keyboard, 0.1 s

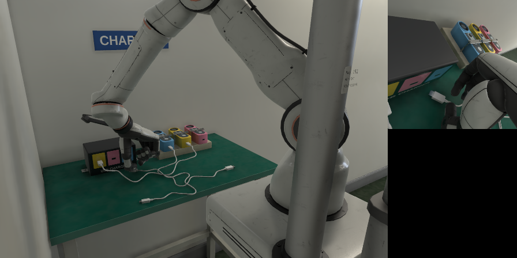R -202 438 885, 2 100 -2, 45 1 89, 6, tips 24 47 155, 25 86 157, 9 62 106, -14 57 94, -30 56 84. Base. Camera 460, 0 31 95, 100 1 0

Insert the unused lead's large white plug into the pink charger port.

> d1 s1 x1
